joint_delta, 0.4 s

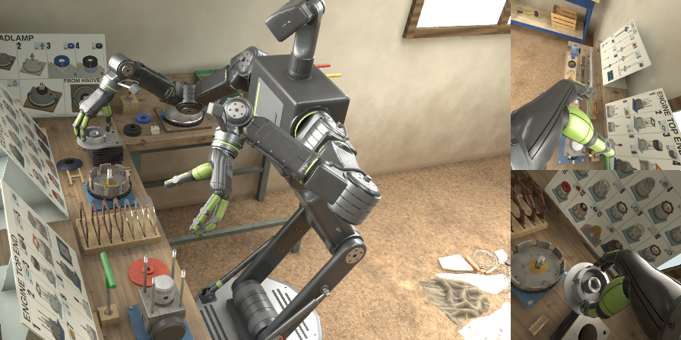R joints 28 38 -3 104 47 -90 -4, 510 -325 169, -2 -1 -100, 95 32 -2, 72, tips 15 7 125, 24 94 126, 6 94 125, -10 43 56, -22 42 51. L joints 121 69 -94 121 -118 108 -15, 475 388 430, 79 -3 -61, 19 -94 29, 96, tips 15 12 123, 21 -106 124, 4 -106 125, -13 -107 122, -28 -104 102. Torso joints 439. Base. Camera 808 1262 1186, -40 -72 -57, -91 40 14

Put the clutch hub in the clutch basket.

R522445430549543472451485t501522498i499490501m500488499r500500500l501499501 L499501500501499499501500 T501 B500500500
